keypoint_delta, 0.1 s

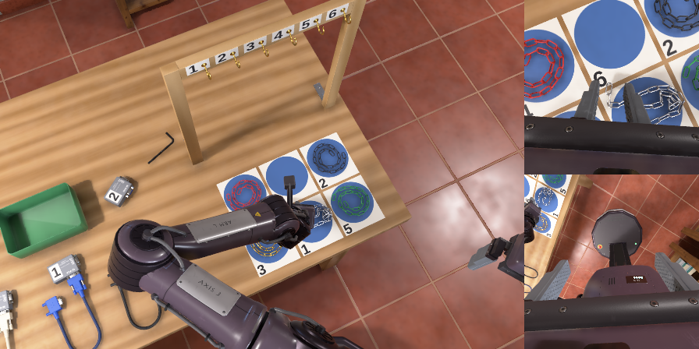R 354 697 95, 0 100 0, 86 0 -51, 110. L 77 1204 356, 4 87 50, 100 0 -7, 30. Camera 2063, 1 94 34, 100 -1 0

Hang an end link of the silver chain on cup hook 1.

R500500499 L501500500499500501499500500
